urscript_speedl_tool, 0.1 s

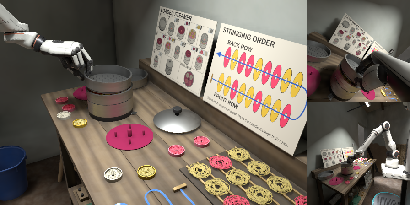R -290 442 1124, 39 92 2, 92 -39 6, 0, tips 21 56 176, 34 77 178, 10 77 178, -14 60 80, -31 59 72. Base. Camera 613, -1 45 89, 100 1 0

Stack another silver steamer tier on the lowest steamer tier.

speedl(in_tool([0.000, -0.008, 0.017, -0.18, -0.01, 0.00]), a=5)
rq_move(255)
set_thumb([0.000, 0.000, 0.000])
set_index([0.000, 0.000, 0.000])
set_middle([0.000, 0.000, 0.000])
set_ring([0.000, 0.000, 0.000])
set_little([0.000, 0.000, 0.000])
set_base([0.000, 0.000, 0.00])
